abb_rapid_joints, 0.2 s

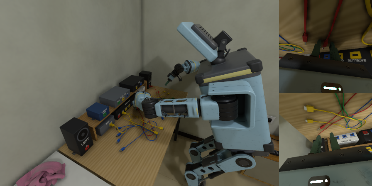R joints 63 81 -47 123 58 -64 45, 478 -404 140, 50 0 -87, 0 100 0, 28. L joints 98 7 -99 63 68 -44 23, 633 -39 16, 38 -34 -86, 67 74 0, 28. Torso joints 421. Base. Camera 166 805 706, 41 -78 -48, -89 -46 -1
T_ROB_R: MoveAbsJ [62.6,81.0,-47.4,123.3,57.9,-63.8,45.4], vmax, fine, tool0;
T_ROB_R: g_MoveTo 27.8;
T_ROB_L: MoveAbsJ [98.2,7.3,-99.0,63.0,67.5,-44.0,23.2], vmax, fine, tool0;
T_ROB_L: g_MoveTo 27.7;
Set_torso [420.9];
Set_base [0.0,0.0,0.0];

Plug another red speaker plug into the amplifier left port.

T_ROB_L: g_MoveTo 0.0;
Set_base [-0.1,0.0,0.0];
